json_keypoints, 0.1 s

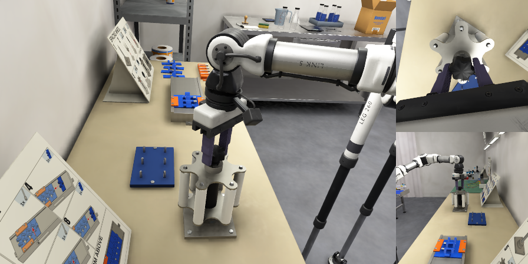R 777 -5 188, 0 0 -100, 90 44 0, 42. Camera 1017 438 546, -34 -78 -52, -93 36 7
{"arm": {"points": [777.3, -4.7, 308.1, 749.5, -18.9, 188.1, 805.5, 8.5, 188.1]}}

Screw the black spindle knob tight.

{"arm": {"points": [777.9, -3.8, 308.1, 753.1, -13.2, 188.1, 803.0, 4.6, 188.1]}}
